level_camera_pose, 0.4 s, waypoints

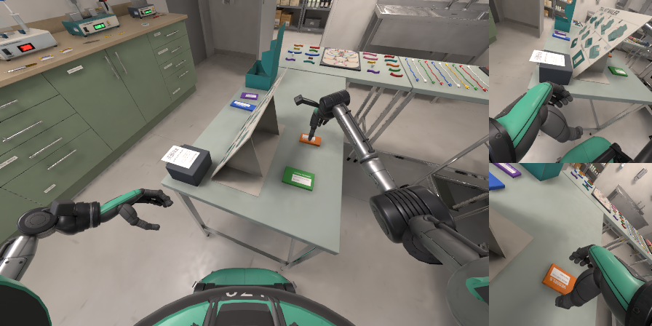R 289 461 545, 0 100 0, 36 0 93, 84, tips 15 -2 124, 21 96 126, 4 96 125, -12 96 122, -27 95 107. L -235 453 175, 74 64 -18, -16 -9 -98, 57, tips 15 -10 124, 20 -83 125, 4 -83 125, -12 -83 122, -28 -85 109. Base. Head 0 45. Camera 1301, 0 78 62, 100 0 0
R572615386500600500536500593084t500500500i500500500m500500500r500500500l500500500 L441613294574564482484491402057t500500500i500500500m500500500r500500500l500500500 B500500500 E500500

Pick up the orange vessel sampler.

R572627386500600500536500593083t500501500l499502499 Ll499501501
